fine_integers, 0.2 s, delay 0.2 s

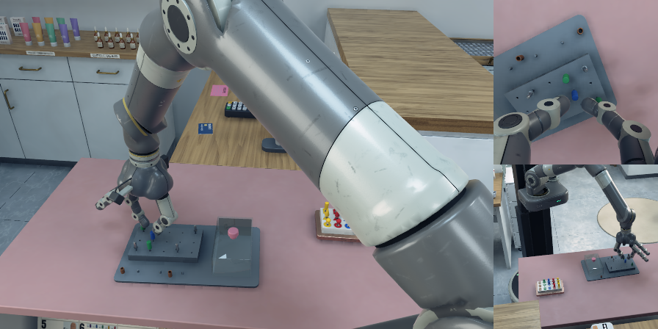R 651 293 82, 5 5 -100, 69 72 7, 15, tips 0 -20 176, 30 125 157, 0 18 178, -30 124 157. Base. Camera -74 253 697, 81 -21 -55, -24 -97 1
65150,29256,8200,11674,28888,984,1460,0,-2004,17581,3034,12473,15687,0,1786,17822,-3034,12405,15729,0,0,0

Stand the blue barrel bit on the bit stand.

65264,29254,6750,11659,28892,998,1444,0,-1972,17575,3034,12434,15711,0,1710,17822,-3034,12376,15768,0,0,0
